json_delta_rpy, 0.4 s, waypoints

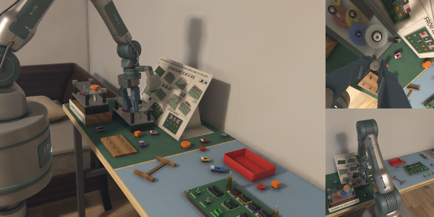R 481 196 902, 11 -9 -99, 76 -63 14, 22. Base. Camera 467 -1031 1363, 10 93 -35, 99 -9 5

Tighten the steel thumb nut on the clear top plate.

{"arm": {"position": {"x": 4.1, "y": -0.5, "z": -0.5}, "rotation": {"roll": -0.3, "pitch": -0.2, "yaw": 10.1}, "grip": 0.41}, "base": {"forward": -0.1, "left": 0.2, "turn_left": 0.0}}
